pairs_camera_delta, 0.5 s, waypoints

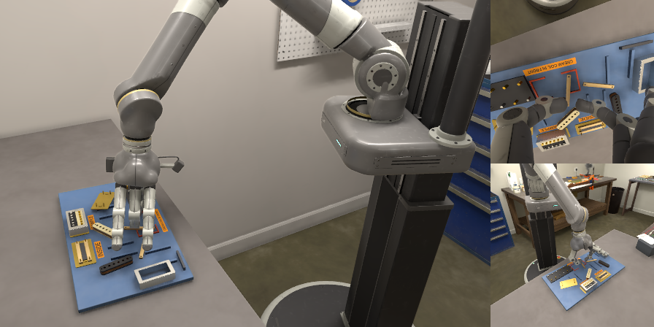R -252 130 1024, -11 92 37, 16 39 -91, 13, tips 0 -20 158, 30 125 157, 0 16 160, -30 125 157. Base. Camera 1566, 4 -86 -51

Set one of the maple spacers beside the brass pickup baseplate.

position x=+4 y=+7 z=+10 rotation rx=-0.1 ry=+0.3 rz=+0.3 grip=-3 thumb thumb_x=+0 thumb_y=+2 thumb_z=-1 index index_x=+0 index_y=+0 index_z=+0 middle middle_x=+0 middle_y=+0 middle_z=+0 ring ring_x=+0 ring_y=+0 ring_z=+0 | base forward=+0 left=+0 turn_left=+0.0
